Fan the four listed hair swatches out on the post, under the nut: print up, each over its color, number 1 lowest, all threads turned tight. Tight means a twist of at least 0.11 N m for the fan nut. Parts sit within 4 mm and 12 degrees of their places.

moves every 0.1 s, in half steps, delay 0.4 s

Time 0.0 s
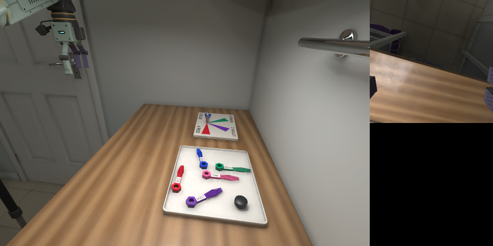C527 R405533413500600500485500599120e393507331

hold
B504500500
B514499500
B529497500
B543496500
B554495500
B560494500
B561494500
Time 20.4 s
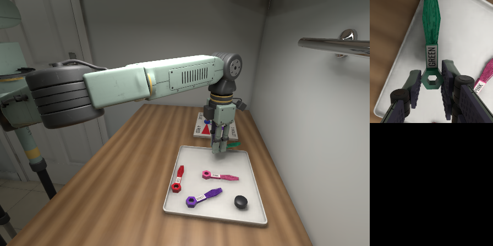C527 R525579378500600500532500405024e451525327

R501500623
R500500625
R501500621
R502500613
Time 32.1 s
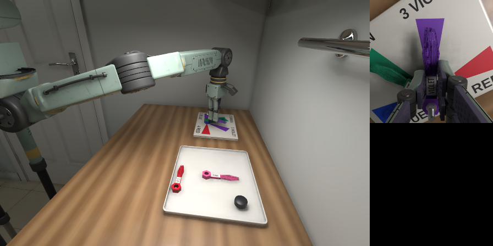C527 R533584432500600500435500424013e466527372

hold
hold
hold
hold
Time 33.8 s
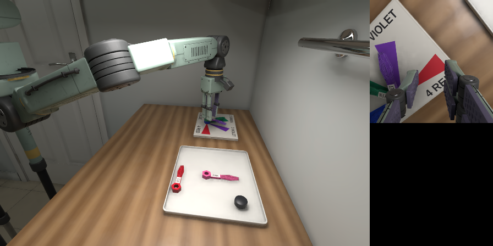C527 R523574408501600500417501444032e457520342

R446526374499540502500e426530405
R446528374499540502500
R446528374499540502500
R450524382500538503500
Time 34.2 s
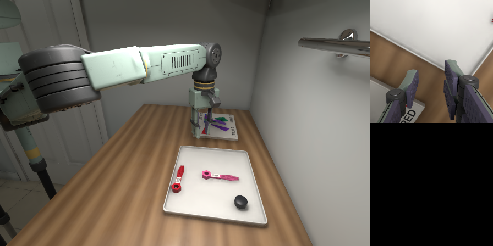C527 R512579382501600501405501470032e442522318

R453524391500534503500
R467516423500524503500
R481510458499514502500
R491506482
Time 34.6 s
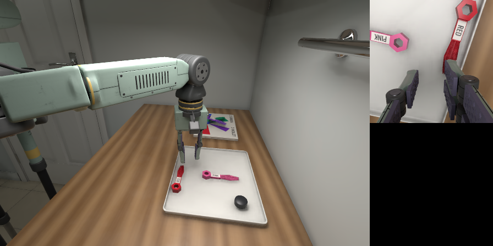C527 R501584355501600500400501498032e424525301

R498502493
R501500498500500500500
hold
hold
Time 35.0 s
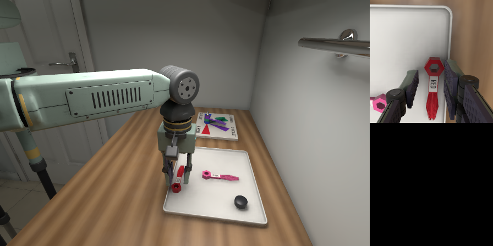C527 R495587341500600500401500514032e416525297

R499508502500502500500
R497516503500504500500
R499518502
R501512498
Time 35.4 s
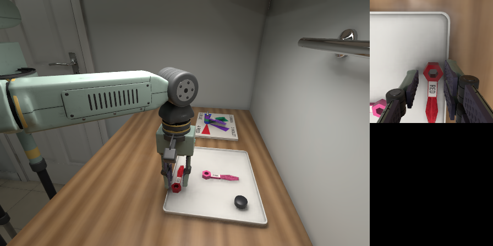C527 R495587340500600500401500514032e416526296

R504506498
R506502499
R508500499500490500500
R514500499500478500500
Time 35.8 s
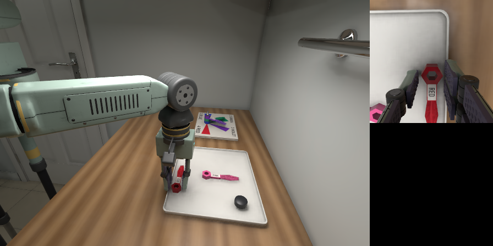C527 R494591341500600500401500516032e416527296

R516500500500470500500
R516500500500468500500
R514500502500470500500
R513502503500474500500
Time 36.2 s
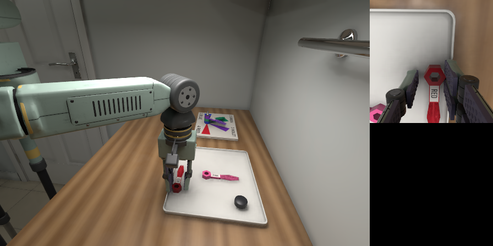C527 R496591340500600500400500509032e417527297

hold
R503500500
hold
hold
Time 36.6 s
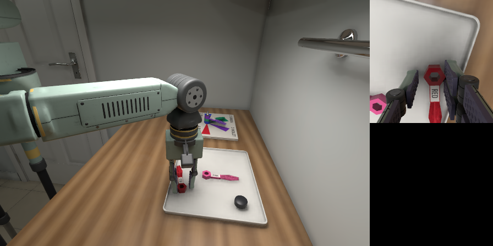C527 R499591341500600500401500487032e420529298

R497504500500496500500e498510496
R494508501500492500500
R496510499
R498510499
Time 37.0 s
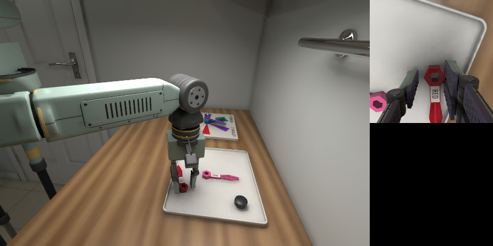C527 R500591341500600500401500485032e420529298

hold
hold
hold
R500500500500500500486
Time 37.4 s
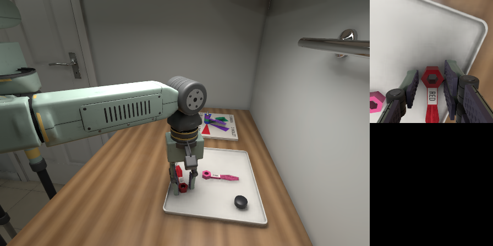C527 R499593341500600500402500482032e420531297

hold
hold
hold
hold
hold
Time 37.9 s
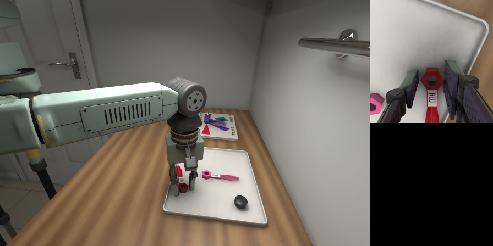C527 R499593341500600500402500482029e420531297

R500500500500500500504
hold
hold
hold
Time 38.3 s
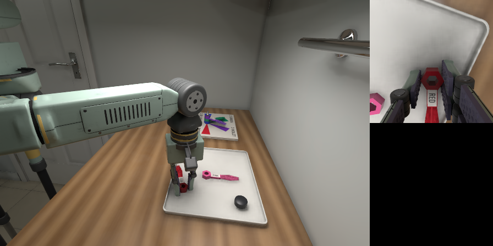C527 R499593341500600500402500482024e420531297

hold
R500484500
R501466506500496500500
R505440519500484500500
R512422539498468499500
R519422565500448500500
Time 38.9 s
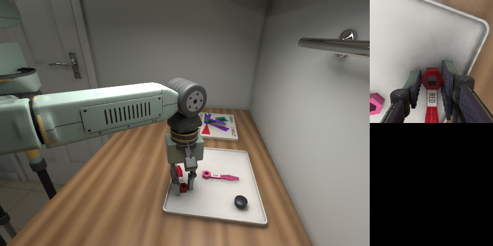C527 R499593341500600500402500482024e420531297

R523442582499432502500
R527466593500422500500
R527488596500422500500
R526500597500422500500
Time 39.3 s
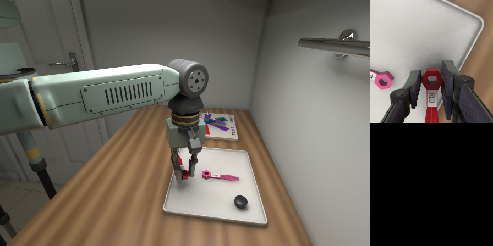C527 R501579346500600500406500466024e424525301

R527502598500420500500
R527500598501420498500
R529500597501420498500
R528500594501422498500
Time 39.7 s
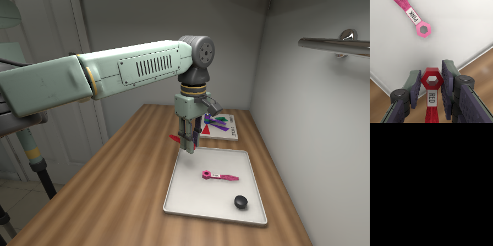C527 R506573366500600500438499421024e438525312

R527502596501420498500
R526500597501420498500
R527500596501422498500
R527500596501422498500
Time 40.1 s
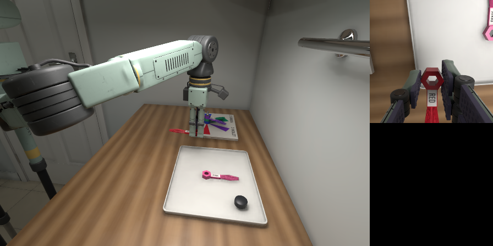C527 R512573387500600500492500400024e451527326

R527500596501420498500
R527500596500420497500
R526500597500420497500
R527500590501426498500
